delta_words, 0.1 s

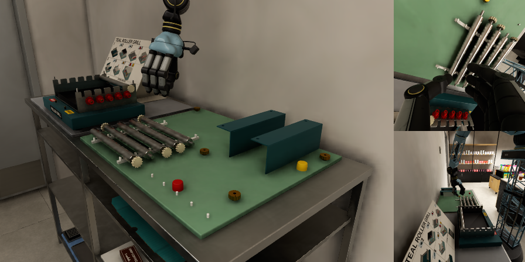R -115 221 979, -19 97 -17, -43 -23 -87, 31, tips 0 -28 175, 30 26 178, 0 26 178, -30 26 178. Base. Camera 384, 0 36 93, 100 0 0

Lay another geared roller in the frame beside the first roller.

R right 19 down 37 near 23 tipnear 7 cw 15 tipleft 1 open 1t500500500i500499500m500500500r500500500 B500500500
